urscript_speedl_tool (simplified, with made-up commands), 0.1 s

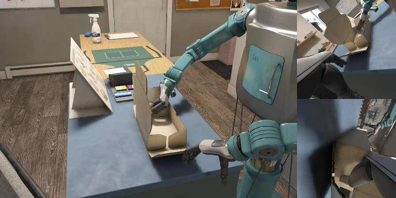R -6 545 955, -81 53 -25, 26 -4 -96, 0, tips 16 39 124, 21 52 124, 4 51 126. L 165 516 565, -13 99 10, 81 17 -56, 96, tips 15 12 123, 21 -104 125, 4 -106 125. Base. Camera 1430, 0 45 89, 100 0 0

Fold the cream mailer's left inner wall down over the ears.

right: speedl(in_tool([0.000, 0.000, 0.000, 0.00, 0.00, 0.00]), a=5)
right: rq_move(255)
right: set_thumb([0.000, 0.000, 0.000])
right: set_index([0.000, 0.000, 0.000])
right: set_middle([0.000, 0.000, 0.000])
left: speedl(in_tool([0.000, -0.044, 0.092, 0.04, 0.05, 0.10]), a=5)
left: rq_move(0)
left: set_thumb([0.000, 0.000, 0.000])
left: set_index([0.000, 0.000, 0.000])
left: set_middle([0.000, 0.000, 0.000])
set_base([0.000, 0.000, 0.00])
